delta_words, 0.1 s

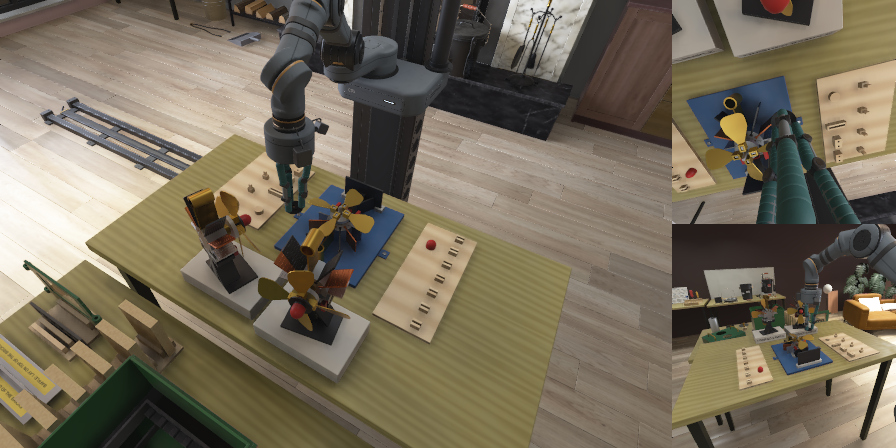R -91 632 665, -2 100 -5, -100 -2 3, 22. Base. Camera 745, 1 73 69, 100 -1 0

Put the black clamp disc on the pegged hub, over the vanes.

R right 51 up 20 away 2 tipaway 1 cw 1 close 9 B500500500
